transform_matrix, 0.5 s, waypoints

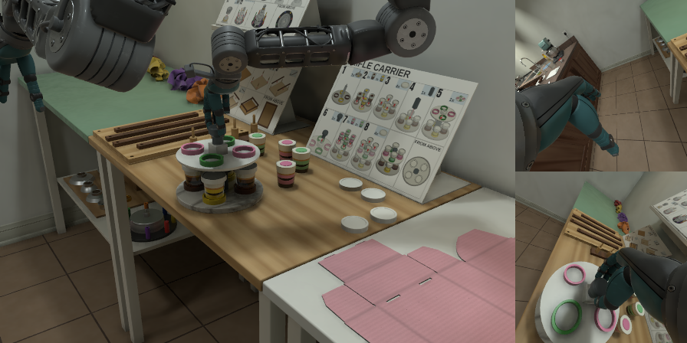R 401 -177 170, 0 0 -100, 70 -71 0, 35, tips 8 21 124, 26 70 125, 6 73 126, -10 43 56. L 633 148 282, 0 0 -100, -100 0 0, 96, tips 15 12 123, 21 -106 124, 4 -106 125, -13 -107 122. Base. Camera -247 749 551, 46 -79 -40, -87 -50 -1
right matrix: 0.709 0.705 0.002 0.401 0.705 -0.709 -0.003 -0.177 0.000 0.004 -1.000 0.170; gripper: 0.035; thumb: 0.008 0.021 0.124; index: 0.026 0.070 0.125; middle: 0.006 0.073 0.126; ring: -0.010 0.043 0.056
left matrix: 0.000 -1.000 0.000 0.633 -1.000 0.000 0.000 0.148 0.000 0.000 -1.000 0.282; gripper: 0.096; thumb: 0.015 0.012 0.123; index: 0.021 -0.106 0.124; middle: 0.004 -0.106 0.125; ring: -0.013 -0.107 0.122
base: 0.000 0.000 0.000

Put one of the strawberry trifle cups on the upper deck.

right matrix: 0.719 0.695 0.001 0.399 0.695 -0.719 -0.004 -0.178 -0.002 0.003 -1.000 0.170; gripper: 0.055; thumb: 0.014 0.012 0.124; index: 0.024 0.082 0.125; middle: 0.006 0.082 0.125; ring: -0.010 0.041 0.065
left matrix: 0.000 -1.000 -0.001 0.632 -1.000 0.000 0.000 0.148 0.000 0.001 -1.000 0.282
